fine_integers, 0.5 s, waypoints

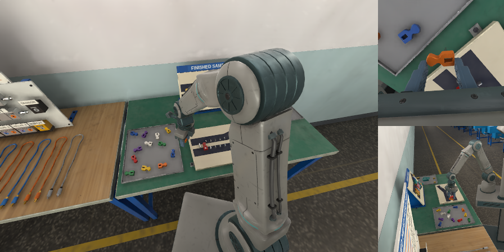R 399 271 84, 0 1 -100, 97 -26 0, 43. Base. Head 12 49. Camera 0 167 669, 65 14 -75, 21 -98 0
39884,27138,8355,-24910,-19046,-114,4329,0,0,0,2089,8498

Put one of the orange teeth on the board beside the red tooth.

44874,16134,6955,-17958,-25703,-50,3339,0,0,5,2088,8498
